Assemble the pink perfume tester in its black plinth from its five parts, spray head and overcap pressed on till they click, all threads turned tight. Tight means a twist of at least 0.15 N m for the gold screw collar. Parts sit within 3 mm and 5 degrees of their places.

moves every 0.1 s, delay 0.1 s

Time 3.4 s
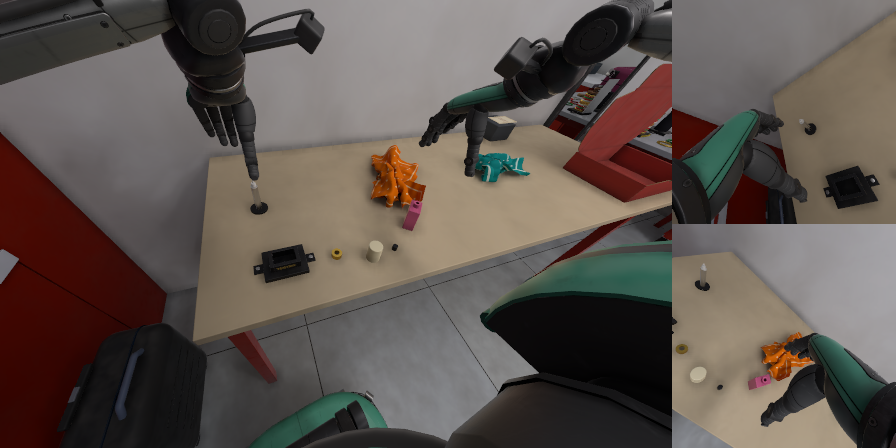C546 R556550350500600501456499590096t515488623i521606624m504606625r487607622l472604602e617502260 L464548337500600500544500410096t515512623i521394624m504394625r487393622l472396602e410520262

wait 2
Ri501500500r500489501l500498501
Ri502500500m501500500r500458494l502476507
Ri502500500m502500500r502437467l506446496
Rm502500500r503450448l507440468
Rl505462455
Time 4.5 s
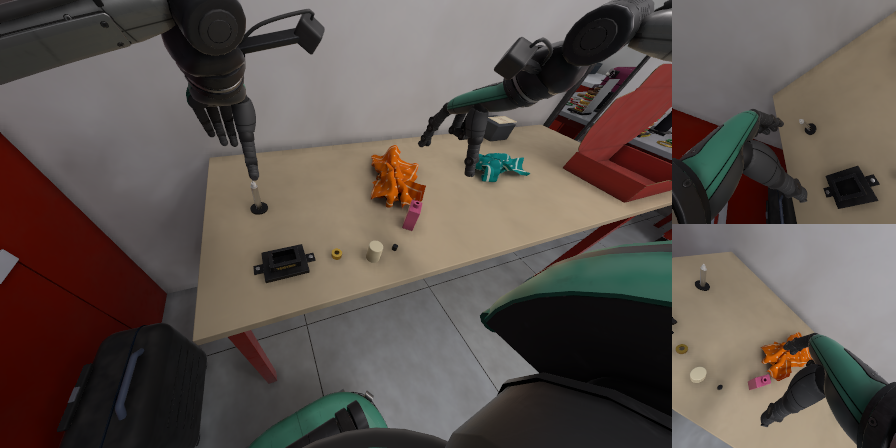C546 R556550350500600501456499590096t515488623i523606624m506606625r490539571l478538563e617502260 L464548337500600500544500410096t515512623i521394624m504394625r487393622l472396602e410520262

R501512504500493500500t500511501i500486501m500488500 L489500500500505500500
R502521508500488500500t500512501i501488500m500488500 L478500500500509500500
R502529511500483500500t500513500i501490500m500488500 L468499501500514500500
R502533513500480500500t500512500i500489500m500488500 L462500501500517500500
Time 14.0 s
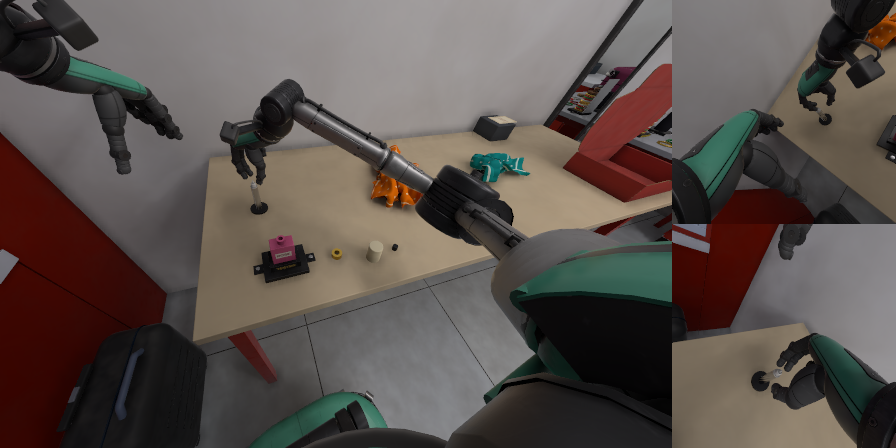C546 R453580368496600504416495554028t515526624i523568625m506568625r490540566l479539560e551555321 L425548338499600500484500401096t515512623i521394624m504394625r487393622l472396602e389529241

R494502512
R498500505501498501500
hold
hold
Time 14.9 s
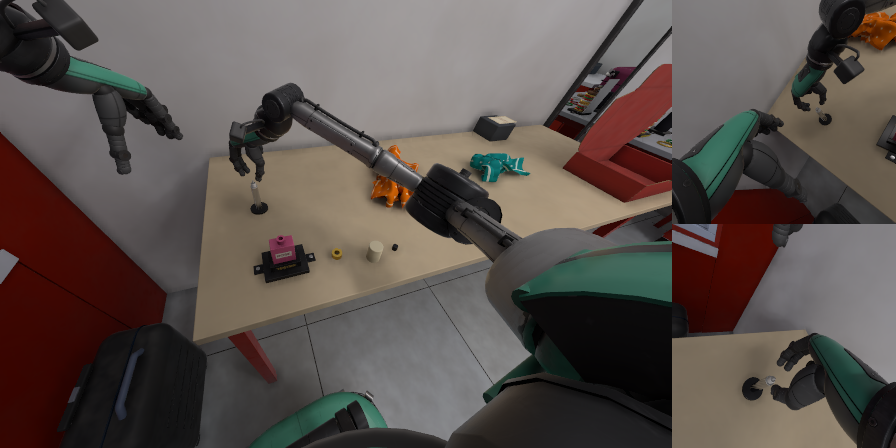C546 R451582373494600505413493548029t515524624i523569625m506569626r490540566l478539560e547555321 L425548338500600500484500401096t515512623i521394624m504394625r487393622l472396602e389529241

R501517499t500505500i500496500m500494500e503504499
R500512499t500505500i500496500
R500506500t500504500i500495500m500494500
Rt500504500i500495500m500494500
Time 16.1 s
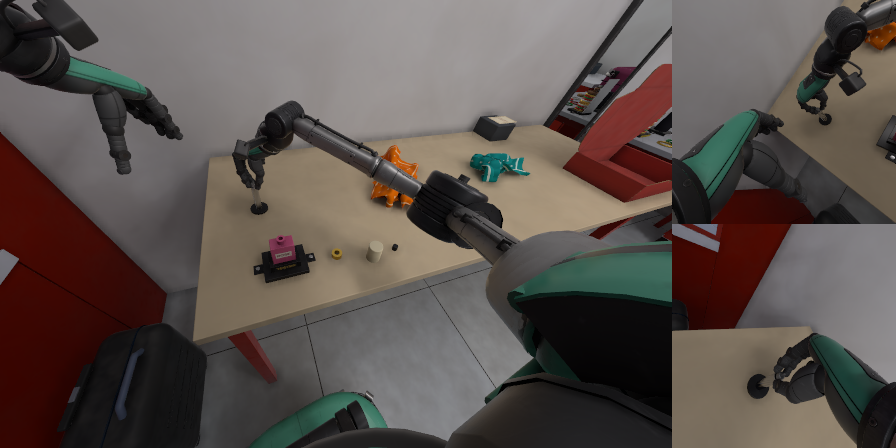C546 R451589373494600505413493548008t515533625i524555626m506558626r490540566l478539560e548557320 L425548338500600500484500401096t515512623i521394624m504394625r487393622l472396602e389529241

R501488500t501512497i498496498m500494498r500500497l501500497
R501476500t500509498i499497499m500495498
R500466500i499496499m500494498r500500497l501501497
R500460499i499496498m499493497r500500497l501500497
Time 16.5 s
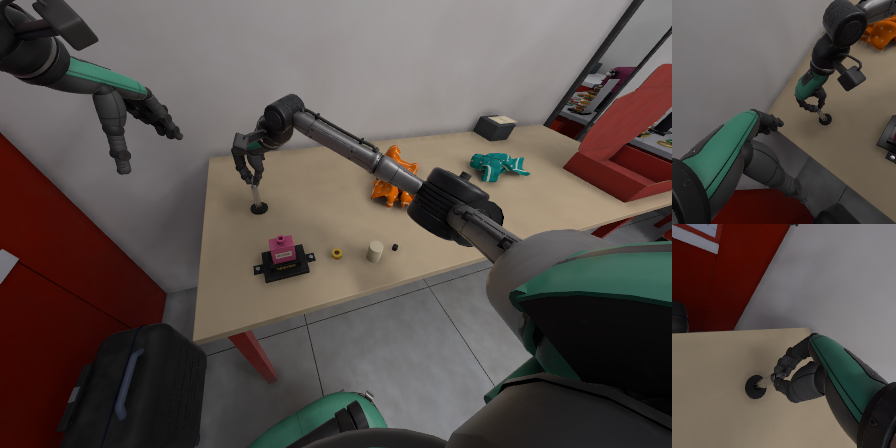C546 R451585373494600505413493548005t515537624i523554625m506558626r490540564l479539557e548556320 L425548338500600500484500401096t515512623i521394624m504394625r487393622l472396602e389529241

R500459498r500500497l500500498
R505464490500496500500r500500497l500500498
R513473477499490500500t501508498i500498500r500500497l500500498
R521483465499485500500l500501498
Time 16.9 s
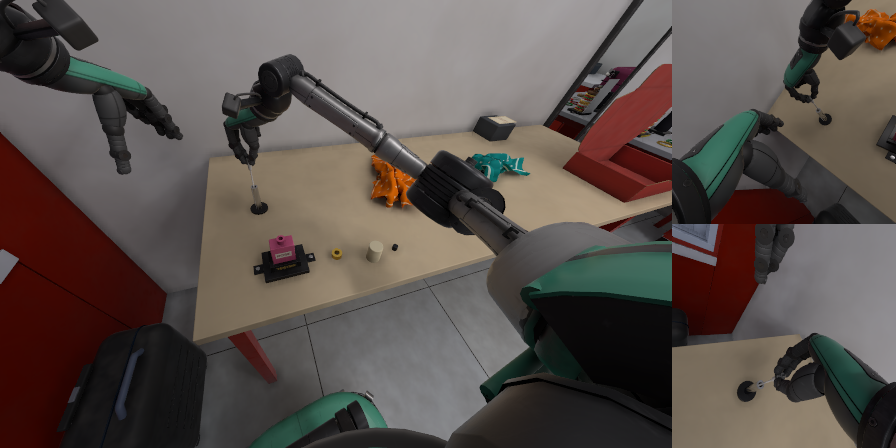C546 R451569371494600505412492547004t515537624i523553624m506558626r490540560l479540554e547550322 L425548338500600500484500401096t515512623i521394624m504394625r487393622l472396602e389529241

R525491457499482500500t501509497i500497499m500493496r499501498l500501498e532504498
R526495454500480499500t501510497i499496498m500492496e534504496
R526497453499479499500t501511496m500491496r500501499l500501499
R526497453499479499500r500501499l500501499
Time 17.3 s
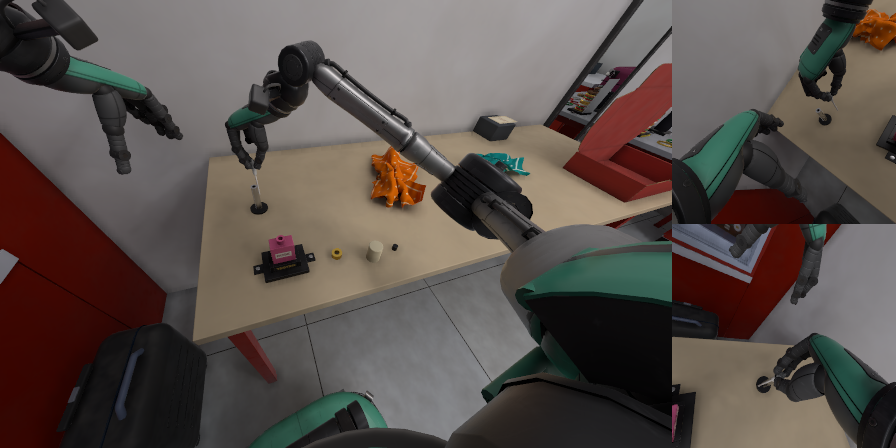C546 R460564356493600504404493526003t515537624i524553625m506558626r490541557l479541552e559551321 L425548338500600500484500401096t515512623i521394624m504394625r487393622l472396602e389529241

R526498452499479499500
R526498453499479499500r500501499
R526498454498480500500
R521502462498484500500
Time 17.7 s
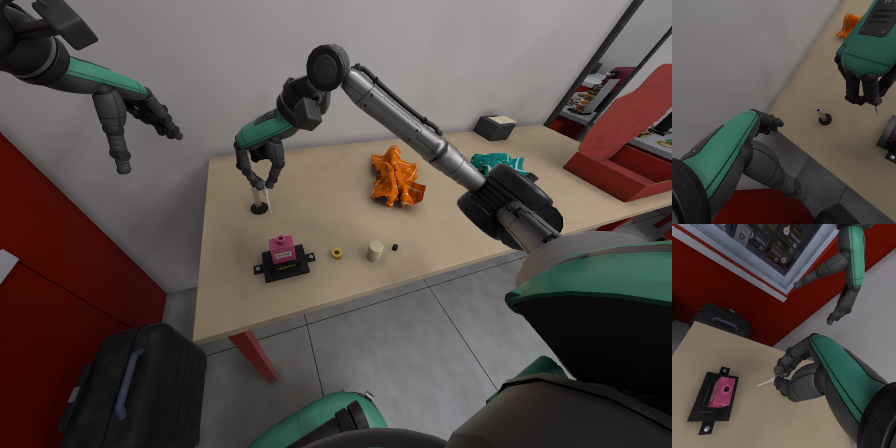C546 R470563337494600502400494497003t515538624i524553625m506558626r490542556l478542551e570553318 L425548338500600500484500401096t515512623i521394624m504394625r487393622l472396602e389529241

R514510476499489499500
R506512489
hold
R500502499
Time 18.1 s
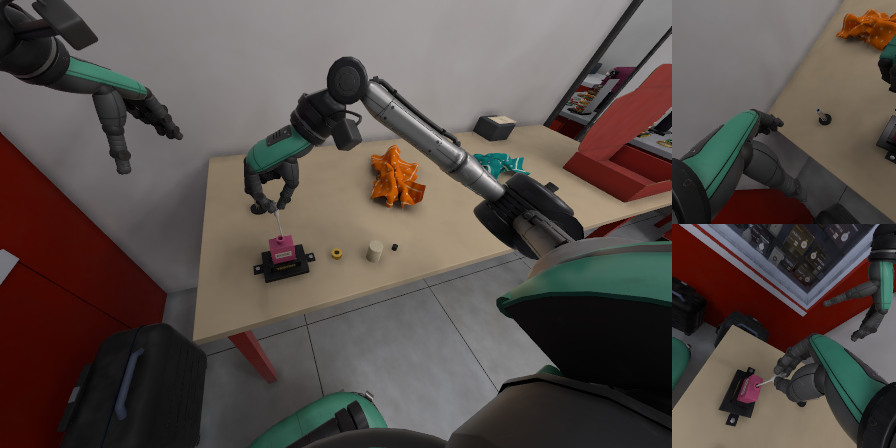C546 R477566326494600501402494481003t515538624i524553625m506558626r490542556l478542551e576555316 L425548338500600500484500401096t515512623i521394624m504394625r487393622l472396602e389529241

hold
Rt500509497i499497499m500490495r499501500
hold
R501501500501500502500
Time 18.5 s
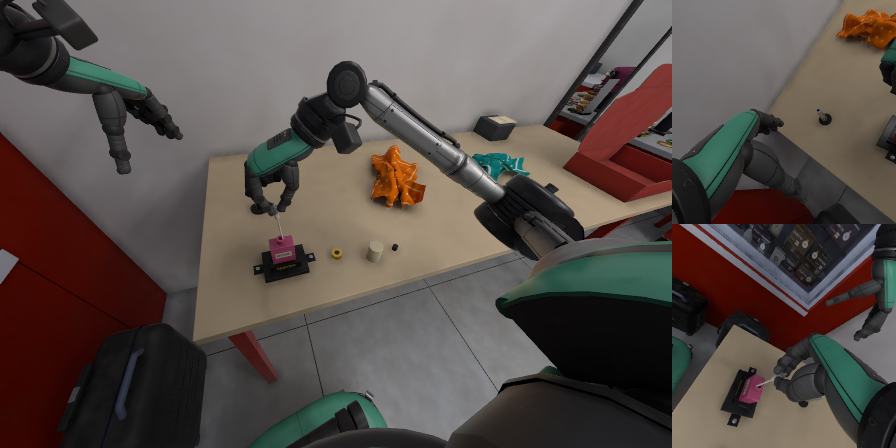C546 R477566326494600500402494481003t515538624i524553625m506558626r490542556l478542551e576555316 L425548338500600500484500401096t515512623i521394624m504394625r487393622l472396602e389529241

R501501499503500504500
R501501499505500505500
R501501499505500505500
R501500499504500504500
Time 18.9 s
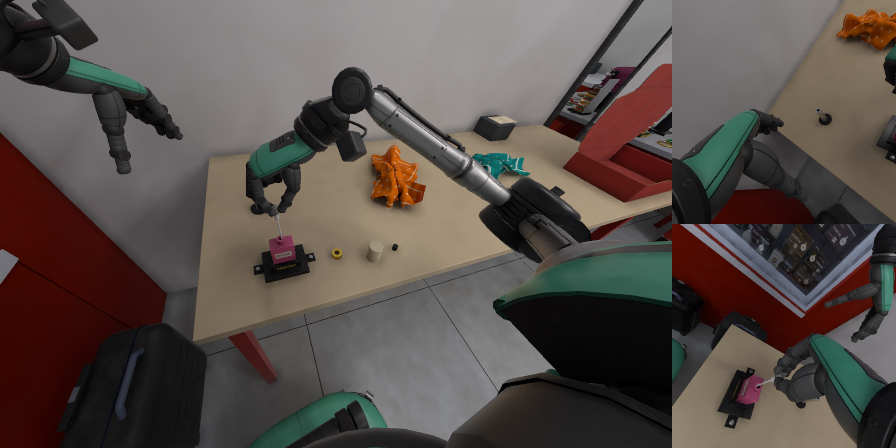C546 R477567326490599504402491481003t515537624i523553625m506558626r489543556l478542551e579556314 L425548338500600500484500401096t515512623i521394624m504394625r487393622l472396602e389529241

R501501499502500503500
R500504499
R500509500
R500517500
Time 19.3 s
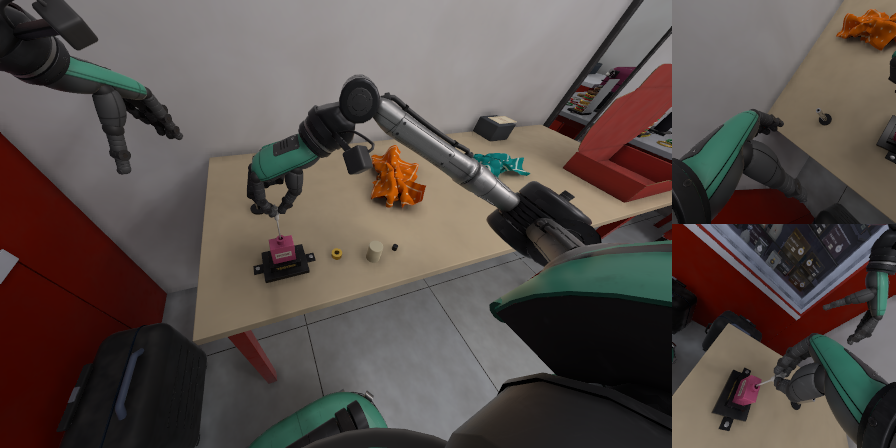C546 R477568326486599507403487481003t515537624i523553625m506558626r489543556l478542551e581556313 L425548338500600500484500401096t515512623i521394624m504394625r487393622l472396602e389529241

R501523500e507503495
R501526500
R501525500
R500521499i500498499m499489494
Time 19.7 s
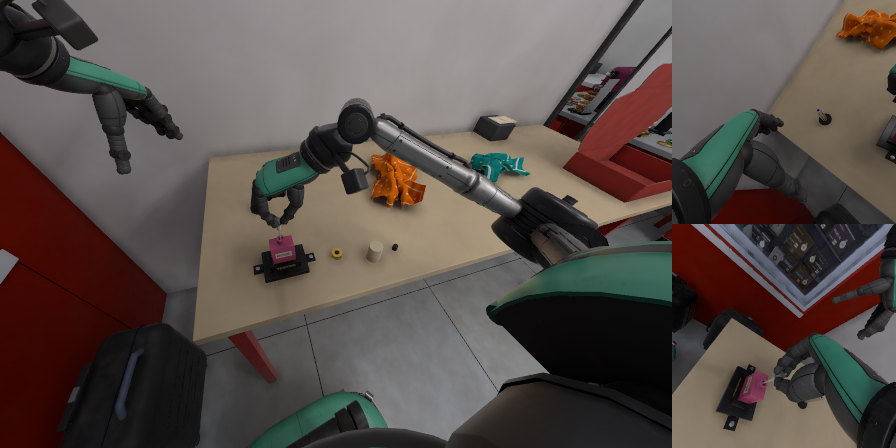C546 R477576326486599507403488481003t515537624i523553625m506558626r489543556l478542551e584558311 L425548338500600500484500401096t515512623i521394624m504394625r487393622l472396602e389529241

R500516500
R500512500
R500511500
R500509500
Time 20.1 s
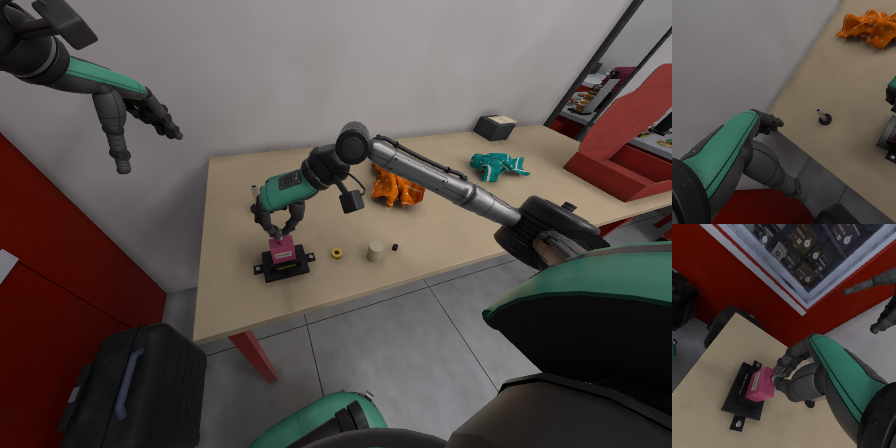C546 R477583326486599507403487480003t515537624i524553625m505558626r489543556l478542551e585560309 L425548338500600500484500401096t515512623i521394624m504394625r487393622l472396602e389529241

R500508500
hold
hold
hold
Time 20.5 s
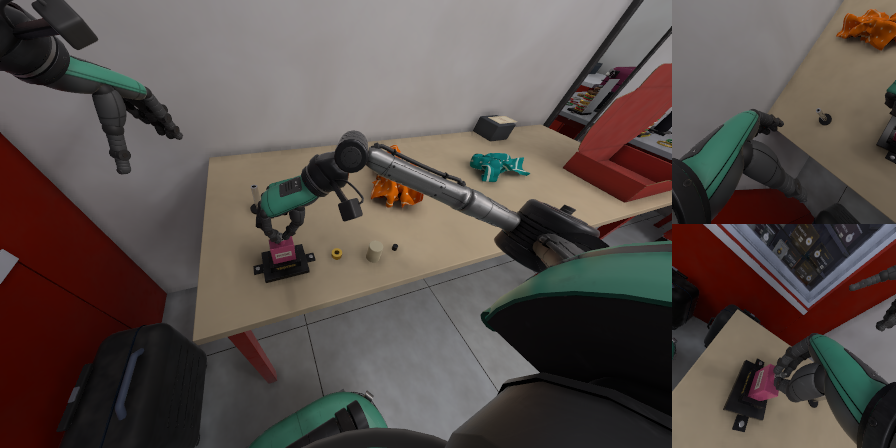C546 R477586326486599507403487480003t515537624i524553624m505558626r489543556l478542551e585561309 L425548338499600500484500401096t515512623i521394624m504394625r487393622l472396602e389529241

Rt499505499i500499500m500494498
Rt501500500i500500501m500499500
Rt500499500i500501500m500501500
R500500500t500498500i500502500m500502500
Rt500497500i500503500m500503500
R500499500t500497500i500503500m500503500
R500492500t500490500i500511500m500508499r500499502l500499503
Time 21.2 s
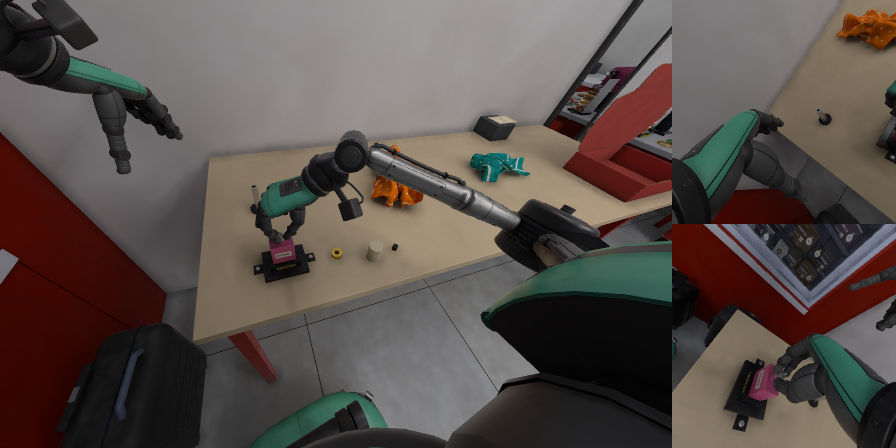C546 R477586326486599507403488480007t515535624i524555625m505560626r489543556l478542551e585561309 L425548338500600500484500401096t515512623i521394624m504394625r487393622l472396602e389529241

R502484500500499500500t500486500i500516500m500512499r500498506
R510479502500493499500t500486500i500516500m501513499r500499505l501498506
R519480505499487497500i500510500m501508500
R526484508499483496500r500500502l500500503
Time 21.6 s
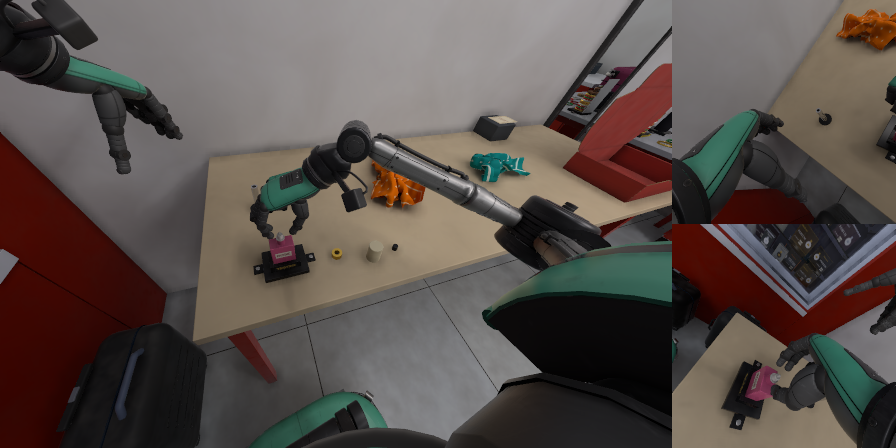C546 R478581326486599507403488477034t515522624i524570625m505572625r490541561l478540555e585559310 L425548338500600500484500401096t515512623i521394624m504394625r487393622l472396602e389529241

R528493508499481496500r500500502l500500502
R529509508499480496500r500500502
R528524507499480495500r500500502
R528535507500481495500l501500501
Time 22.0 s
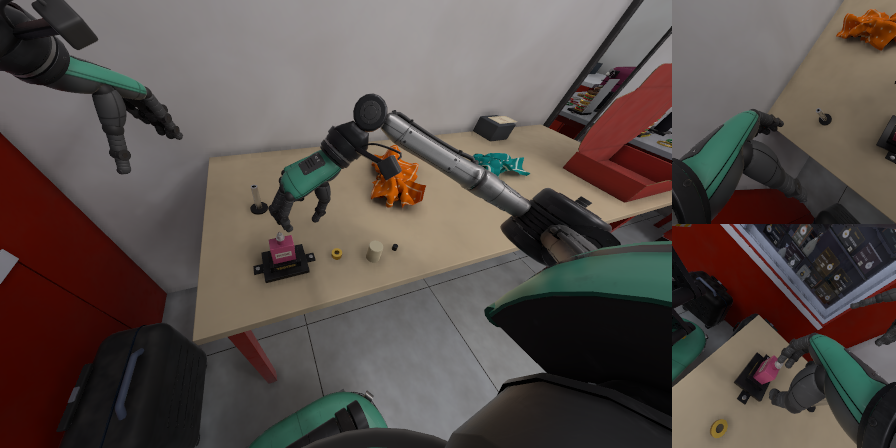C546 R489578329490599503411492454042t515518624i524575625m506575625r490541564l478539558e586557310 L425548338500600500484500401096t515512623i521394624m504394625r487393622l472396602e389529241

R528539507500481495500
R528540507500481495500r500499501
R527538507500482496500
R521530505500486497500
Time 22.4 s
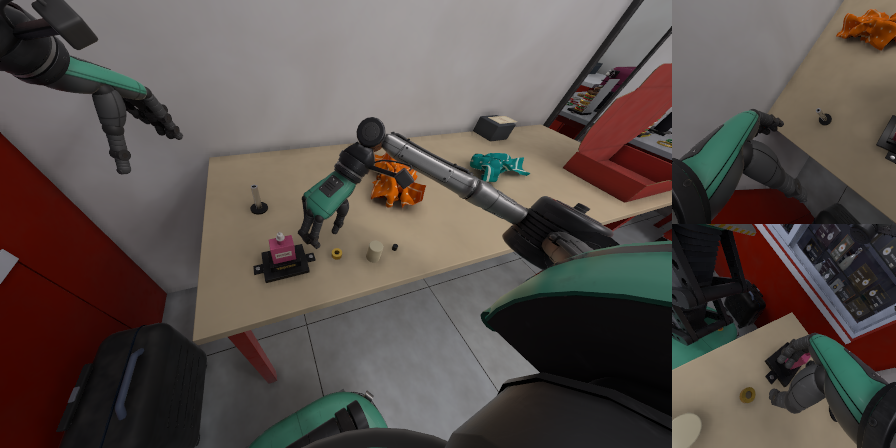C546 R501593332496600501426498433042t515518624i524575625m506575625r490541565l479539559e587559308 L425548338500600500484500401096t515512623i521394624m504394625r487393622l472396602e389529241

R515521503500490497500
R507510502
R502503501501498499500
R500500500
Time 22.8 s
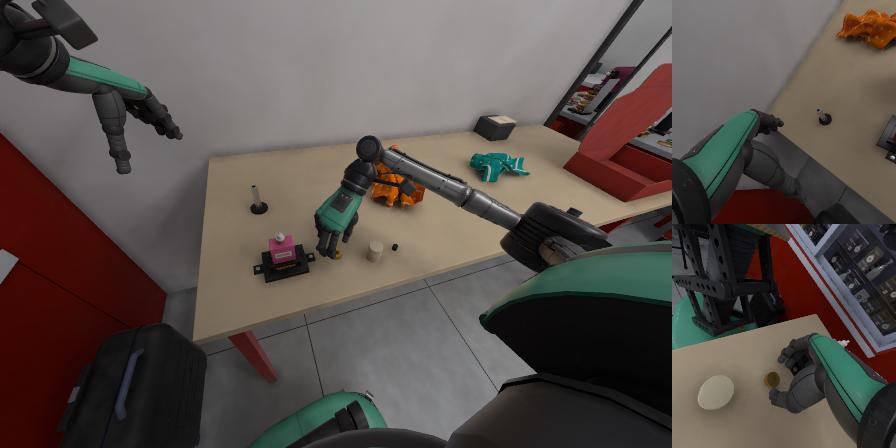C546 R507603334500600500437500422042t515518624i524575625m506575625r490540566l479539559e587561307 L425548338499600500484500401096t515512623i521394624m504394625r487393622l472396602e389529241

hold
hold
R500502500
R500506500
R500510500
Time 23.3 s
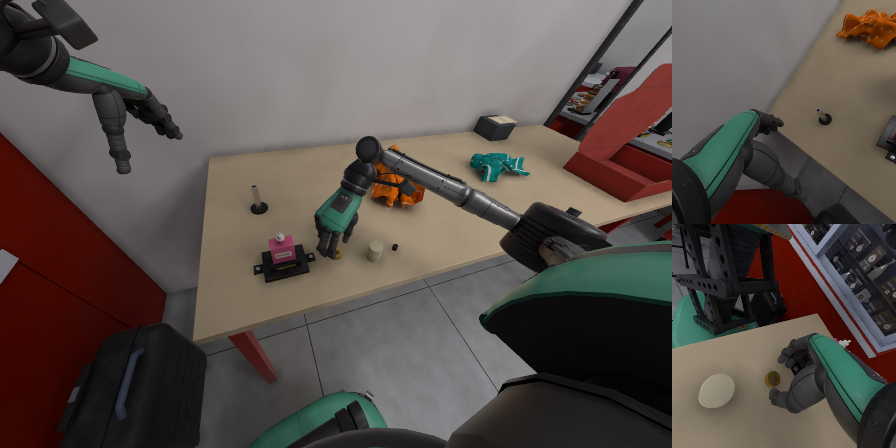C546 R507603334500600501438501422042t515518624i524575625m506575625r490540566l479539559e587561307 L425548338500600500484500401096t515512623i521394624m504394625r487393622l472396602e389529241

R500513500500501500500t500503500i500498500m500497500e501500499
R500512500t500505500i500496500m500495500
R501508500m500495500
R500504499t500504500i500496500m500495500
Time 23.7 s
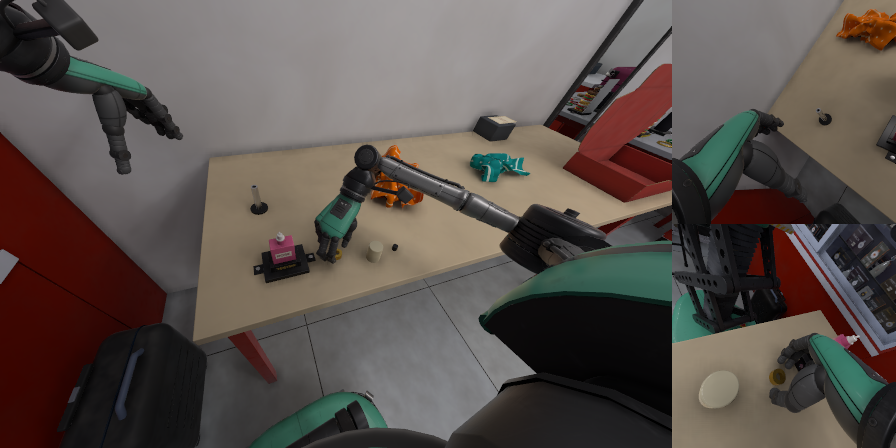C546 R507608334500600501437501422037t515520624i524573625m506572625r490540566l479539559e587562307 L425548338500600500484500401096t515512623i521394624m504394625r487393622l472396602e389529241

Rt500503500i500496500m500495500
Rt500503500i500496500m500495500
Rt500504500i500496500m500495500
Ri500496500m500495500
